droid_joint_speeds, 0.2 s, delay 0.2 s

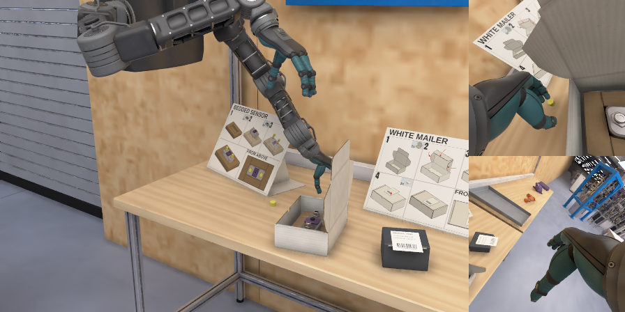R joints 79 37 -66 95 -127 85 -129, 638 -151 526, 0 0 -100, 100 0 0, 96, tips 15 -12 123, 21 106 124, 4 106 125, -13 107 122. L joints 14 38 -48 92 -1 -77 98, 475 299 92, -1 -1 -100, -65 -76 1, 42, tips 15 -18 124, 21 -76 125, 4 -75 125, -13 -76 122. Torso joints 607. Base. Camera 1344 -1138 758, -63 71 -31, 75 66 -2

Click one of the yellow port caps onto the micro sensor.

[0.00, 0.00, 0.00, 0.00, 0.00, 0.00, 0.00, 0.00, 0.000, 0.000, 0.000, 0.000, 0.000, 0.000, 0.000, 0.000, 0.000, 0.000, 0.000, 0.000, 0.01, -0.02, 0.01, -0.06, -0.01, 0.02, 0.03, 0.56, 0.000, 0.000, 0.000, 0.000, 0.000, 0.000, 0.000, 0.000, 0.000, 0.000, 0.000, 0.000, -0.001, 0.000, 0.000, 0.00]
